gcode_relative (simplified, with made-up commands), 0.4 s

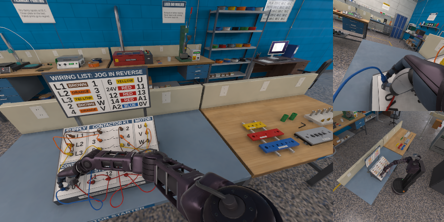R 593 90 91, -6 45 -89, 83 52 21, 1, tips 11 30 104, 15 49 106, 6 38 52, -8 36 47, -18 35 43. Base. Head -43 35. Camera 112 -62 668, 60 -56 -57, -69 -73 0

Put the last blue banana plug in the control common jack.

G91 G1 X0.3 Y-0.4 Z-2.7 A0.0 B0.0 C0.0 S0.0
